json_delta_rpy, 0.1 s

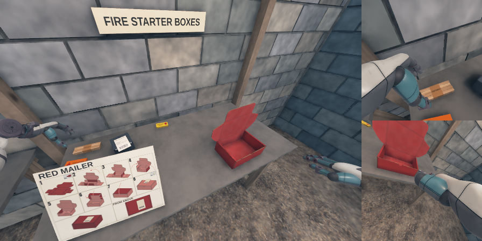R 473 -567 940, 0 1 -100, 100 6 0, 51, tips 76 112 84, 38 177 120, 6 189 125. L 638 740 918, 15 -31 -94, -90 -44 0, 90, tips 21 -2 153, 30 -113 154, 6 -113 154. Base. Camera 201 8 1456, 78 7 -62, 10 -100 0

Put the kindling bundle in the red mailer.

{"right": {"grip": 0.42, "thumb": {"thumb_x": -1.1, "thumb_y": 0.0, "thumb_z": 0.1}}, "left": {"position": {"x": 0.1, "y": 0.4, "z": -15.2}}}
